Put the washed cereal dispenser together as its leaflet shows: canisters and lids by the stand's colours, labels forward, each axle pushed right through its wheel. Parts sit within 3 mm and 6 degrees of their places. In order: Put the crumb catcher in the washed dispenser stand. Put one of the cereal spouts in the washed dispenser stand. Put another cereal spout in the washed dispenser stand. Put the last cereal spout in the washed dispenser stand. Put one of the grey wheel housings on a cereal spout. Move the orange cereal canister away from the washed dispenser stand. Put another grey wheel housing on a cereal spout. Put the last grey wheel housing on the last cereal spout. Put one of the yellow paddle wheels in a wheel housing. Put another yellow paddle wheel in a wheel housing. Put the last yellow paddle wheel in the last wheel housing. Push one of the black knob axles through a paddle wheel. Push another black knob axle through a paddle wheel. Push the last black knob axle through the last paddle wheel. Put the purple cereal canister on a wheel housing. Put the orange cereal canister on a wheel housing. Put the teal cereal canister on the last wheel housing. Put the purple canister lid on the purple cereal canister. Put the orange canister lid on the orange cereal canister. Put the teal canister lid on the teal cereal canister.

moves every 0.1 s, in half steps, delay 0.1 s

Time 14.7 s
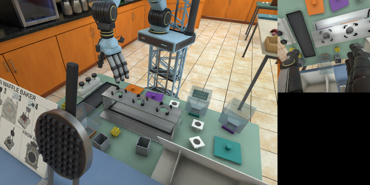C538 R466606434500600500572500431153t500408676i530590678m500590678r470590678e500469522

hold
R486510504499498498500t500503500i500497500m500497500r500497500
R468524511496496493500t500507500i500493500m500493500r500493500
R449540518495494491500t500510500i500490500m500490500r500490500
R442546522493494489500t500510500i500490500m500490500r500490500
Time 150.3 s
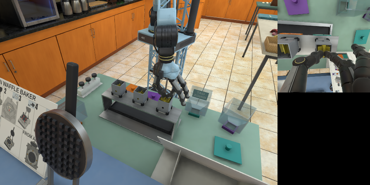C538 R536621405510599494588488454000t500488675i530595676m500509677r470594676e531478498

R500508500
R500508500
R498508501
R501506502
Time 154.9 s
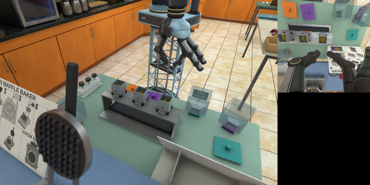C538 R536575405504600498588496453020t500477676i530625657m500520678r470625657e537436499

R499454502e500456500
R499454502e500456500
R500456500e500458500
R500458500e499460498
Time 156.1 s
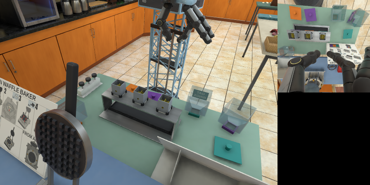C538 R536549405504600498588496453020t500477676i530625657m500520678r470625657e537410499

Re500496500
hold
hold
R473516516497500503500t500498500m500502500
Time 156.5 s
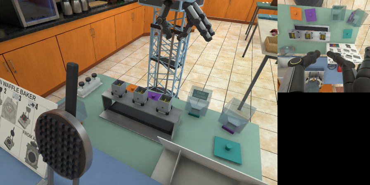C538 R536549405504600498588496453020t500477676i530625657m500520678r470625657e537410499

R442538532493500506500t500495500m500506500
R414558550491500506500t500492500m500509500
R399566556491500505500t500489500m500511500
R394574562489500505500t500488500m500511500
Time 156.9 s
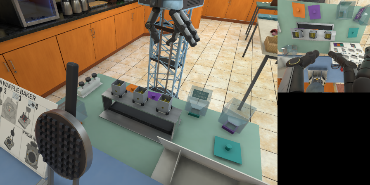C538 R523557412500600494588497453032t500472676i530625657m500527678r470625657e533409500

R394574562489500507500t500490500m500509500
R397574563489500507500
R397574563489502507500
R397576563489502507500
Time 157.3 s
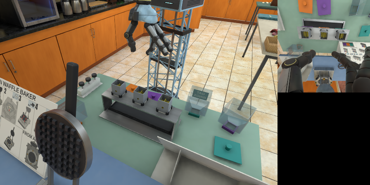C538 R499575426496599486588497453053t500461676i530625657m500537678r470625657e519412499

R396574561489500507500
R399574563489500507500
R397574565488500508500
R397572565488502508500
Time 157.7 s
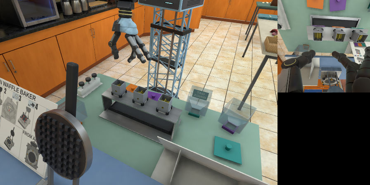C538 R480589437492598480588498453053t500461676i530625657m500537678r470625657e507416498

R395572566488502508500
R395572566489500507500
R395572566489500507500
R397570565488500508500e391562525
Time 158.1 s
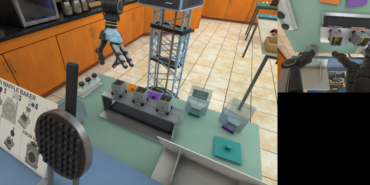C538 R459604450487595472588498453054t500461676i530625657m500537678r470625657e487426499

R397570565488500508500e389566534
R395570566488502508500e389570542
R394570566489502507500e391574550
R395572566489500507500e393578558
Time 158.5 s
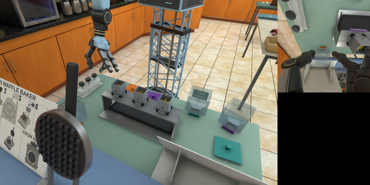C538 R434620464482592464588499452054t500461676i530625657m500537678r470625657e459443508

R395572566488500508500e397582565
R397574565488500508500e403586572
R402574560488500508500e412588573
R424572548489500507500e431586558
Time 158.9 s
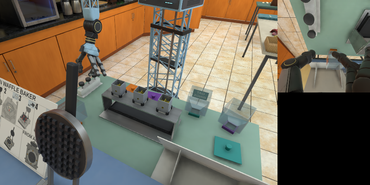C538 R413635477478588457588499453054t500461676i530625657m500537678r470625657e439461522

R447564533491502506500e452574538
R473544516
R491522505
R500508500
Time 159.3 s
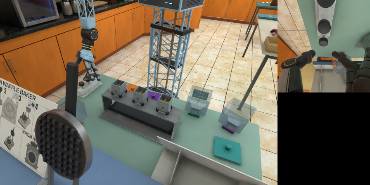C538 R406645481475585454588500452054t500461676i530625657m500537678r470625657e432471528

R502506499
R500506500
R500506500
hold
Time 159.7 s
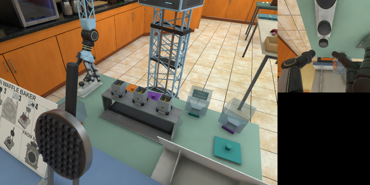C538 R406646482475585454588500452054t500461676i530625657m500537678r470625657e432473527

hold
R500500500
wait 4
R498516499
R496530499498498501500
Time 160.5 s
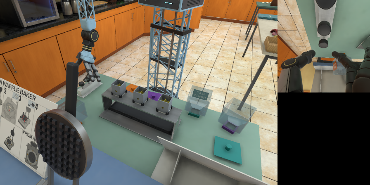C538 R406647482475585454588500452054t500461676i530625657m500537678r470625657e432473527

R496540499
R498538501t500501500m500498500
R500534500
R502528501t500504500i500497502m500493499r500499501
